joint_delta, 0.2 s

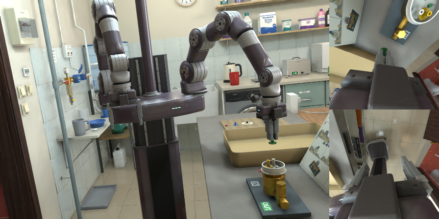R joints -7 -8 31 123 0 33 7, 311 -160 1133, 0 0 -100, 0 -100 0, 94. L joints 24 29 32 85 -1 34 -22, 437 357 1030, -1 0 -100, 2 -100 0, 9. Torso joints 851. Base. Camera 1437 -213 1394, -96 17 -20, 20 97 -11

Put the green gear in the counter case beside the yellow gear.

R500500500500501501499500 L435565457416509558483491 B500500500
